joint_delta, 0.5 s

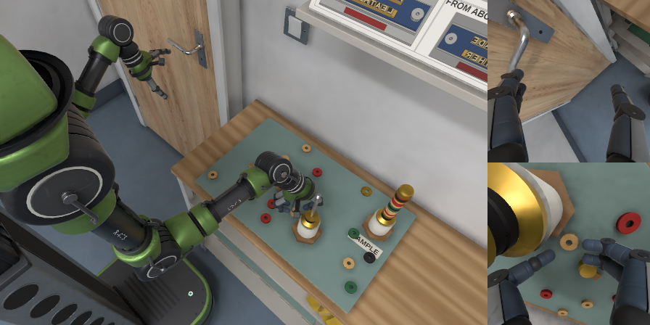R joints 9 0 96 -30 -64 -133, 507 -346 842, 3 -4 -100, -64 77 -5, 36, tips 0 -27 130, 12 26 130, -12 26 131. L joints 9 0 121 18 -116 28, 530 258 997, 64 10 -76, -61 -53 -59, 126, tips 0 75 145, 12 -74 147, -12 -74 147. Torso joints 702. Base. Camera 80 -552 1775, 39 39 -83, 68 -73 -2

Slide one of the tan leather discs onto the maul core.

R501502452487541526484t500509500i500492500m500492500 B500500500
